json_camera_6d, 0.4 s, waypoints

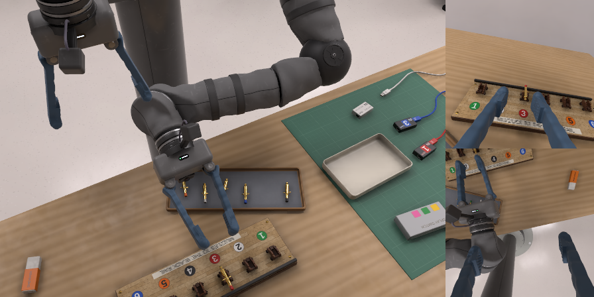R -187 -68 630, 1 62 78, -92 32 -24, 124. L -10 144 696, 44 86 -25, -88 37 -29, 39. Camera 697, -1 -62 -78
{"right": {"position": [-0.187, -0.068, 0.630], "rotation": [0.400, 0.714, -0.575, -0.917, 0.317, -0.243], "gripper": 0.124}, "left": {"position": [-0.010, 0.144, 0.696], "rotation": [0.154, -0.352, -0.923, -0.884, 0.367, -0.288], "gripper": 0.039}}

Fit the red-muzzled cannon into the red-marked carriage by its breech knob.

{"right": {"position": [-0.187, -0.068, 0.630], "rotation": [0.399, 0.714, -0.575, -0.917, 0.316, -0.244], "gripper": 0.124}, "left": {"position": [0.007, 0.117, 0.705], "rotation": [0.157, -0.351, -0.923, -0.883, 0.369, -0.291], "gripper": 0.093}}
